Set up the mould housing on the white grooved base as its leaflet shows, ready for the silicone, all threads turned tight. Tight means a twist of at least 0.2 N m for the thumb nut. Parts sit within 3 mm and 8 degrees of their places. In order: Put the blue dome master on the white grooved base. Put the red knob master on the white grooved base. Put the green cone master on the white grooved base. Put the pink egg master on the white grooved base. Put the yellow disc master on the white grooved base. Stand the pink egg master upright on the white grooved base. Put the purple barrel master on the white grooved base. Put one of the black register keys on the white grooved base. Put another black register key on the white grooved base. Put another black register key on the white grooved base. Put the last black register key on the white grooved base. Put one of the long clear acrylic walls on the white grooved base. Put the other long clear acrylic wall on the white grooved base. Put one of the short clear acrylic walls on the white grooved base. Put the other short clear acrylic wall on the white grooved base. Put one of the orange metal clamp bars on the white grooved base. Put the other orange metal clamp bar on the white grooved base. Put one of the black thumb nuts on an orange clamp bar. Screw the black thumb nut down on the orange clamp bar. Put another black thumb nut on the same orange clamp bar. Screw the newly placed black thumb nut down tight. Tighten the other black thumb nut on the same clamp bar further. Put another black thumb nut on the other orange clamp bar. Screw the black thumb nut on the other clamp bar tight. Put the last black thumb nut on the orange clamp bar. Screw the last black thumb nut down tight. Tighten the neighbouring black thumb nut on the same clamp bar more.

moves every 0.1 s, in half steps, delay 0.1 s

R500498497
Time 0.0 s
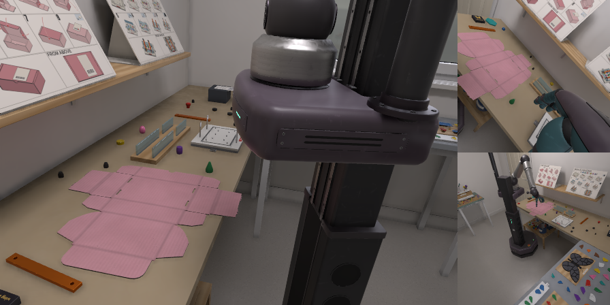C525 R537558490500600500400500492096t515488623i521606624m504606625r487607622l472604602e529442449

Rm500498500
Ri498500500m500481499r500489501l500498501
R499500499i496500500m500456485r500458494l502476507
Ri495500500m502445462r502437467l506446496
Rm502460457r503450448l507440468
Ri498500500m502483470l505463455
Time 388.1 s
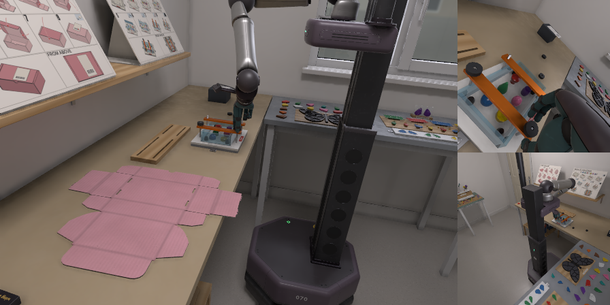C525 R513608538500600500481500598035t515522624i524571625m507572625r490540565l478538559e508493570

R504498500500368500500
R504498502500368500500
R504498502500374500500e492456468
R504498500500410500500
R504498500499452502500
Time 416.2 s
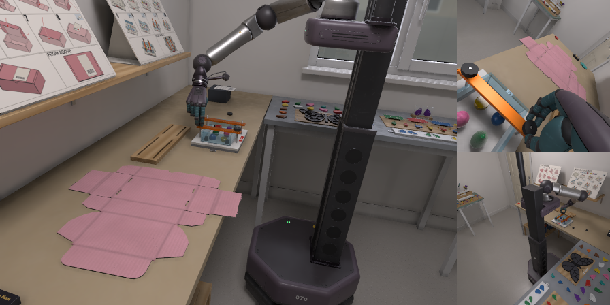C525 R477608547500600500493500400017t512530624i524563625m505561625r490540559l479539554e539509613

R503498499500524500500
R503498499500522500500
Rt510535484i497482493r499501498l500501499
hold
R504498497
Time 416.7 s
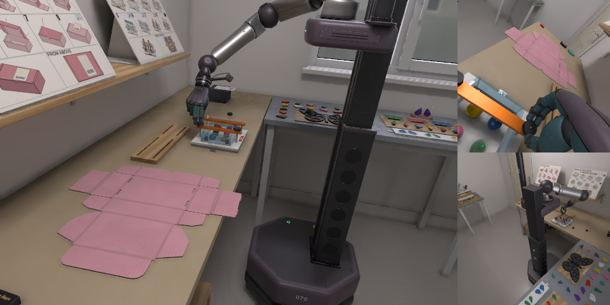C525 R476608547500600500475500403017t512530624i524563625m506562625r490541557l479540552e541507615

Ri497481493r500502499l500501500
hold
hold
R504498497500514500500
R504498497500528500500
R504498497500540500500
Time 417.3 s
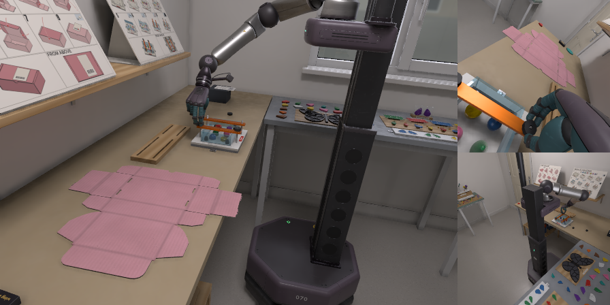C525 R476608547500600500473500404017t513530624i524563625m506561625r490543556l478542551e541507615

R504498497500544500500
R504498497500544500500
R504498497500538500500
R504498497500526500500t511535484
hold
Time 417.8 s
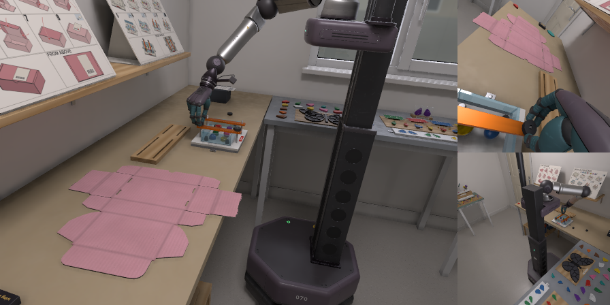C525 R477608547500600500445500417017t513530624i524563625m506562625r490543556l478542551e537496615

hold
hold
hold
R505498496500512500500
R506500494500526500500
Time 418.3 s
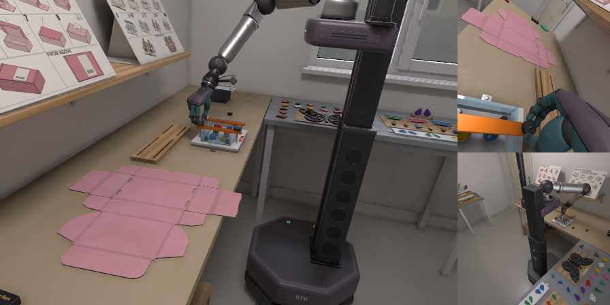C525 R476608547500600499441499419017t515530624i524564625m506561625r490543556l478542551e536495615

R506498494501540498500
R505498496501544498500
R505498496500544500500
R504498497502540501500
R502498496502528501500
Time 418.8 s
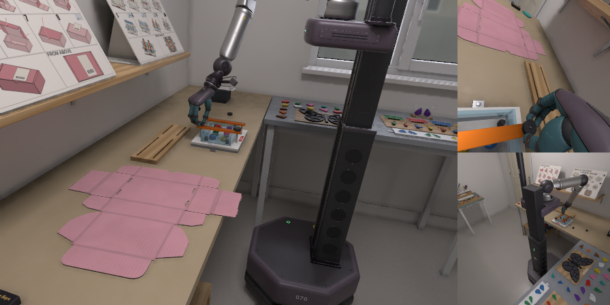C525 R477608547500600499422499438017t514530624i524563625m506561625r490543556l478542551e519477598

hold
hold
hold
hold
R503498495500510500500
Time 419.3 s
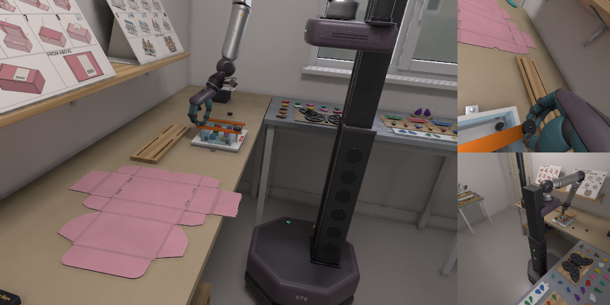C525 R477608547500600500416500446017t515530624i524564625m506561625r490543556l478542551e517475594

R503498495500522500500
R503498495500532500500
R503498495500534500500
R503498495500524500500
Ri497480492
